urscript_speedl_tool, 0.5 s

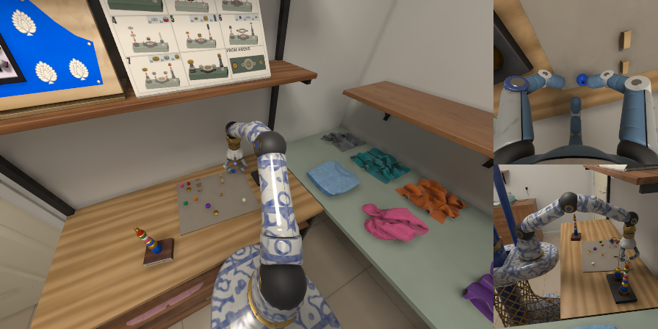R -62 666 661, 0 100 -1, -90 0 43, 36, tips 0 -26 133, 23 13 133, -22 13 133. Base. Camera 1501, 0 69 72, 100 0 0

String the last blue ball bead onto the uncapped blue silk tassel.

speedl(in_tool([-0.001, 0.030, 0.020, 0.00, 0.00, 0.00]), a=5)
rq_move(190)
set_thumb([0.000, 0.000, 0.000])
set_index([0.000, 0.000, 0.000])
set_middle([0.000, 0.000, 0.000])
set_base([0.000, 0.000, 0.000])
